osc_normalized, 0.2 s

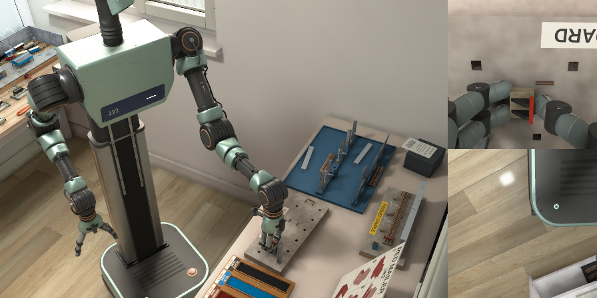R 99 -241 670, 0 0 -100, -1 100 0, 126, tips 0 -75 146, 12 74 147, -12 74 147. L 597 204 822, 3 1 -100, -28 96 0, 15, tips 0 16 145, 12 -17 147, -12 -16 146. Base. Camera 1419 -509 2139, -64 42 -64, 57 82 -4

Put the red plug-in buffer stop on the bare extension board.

[0.000, 0.000, 0.000, 0.000, 0.000, 0.000, -1.00, 0.000, 0.000, 0.000, 0.000, 0.000, 0.000, 0.000, 0.000, 0.000, 0.000, 0.000, 0.000, 0.000, 0.000, 0.000, 0.97, 0.000, 0.053, 0.017, 0.000, -0.037, 0.013, 0.000, -0.036, 0.015, 0.000, 0.000, 0.000]
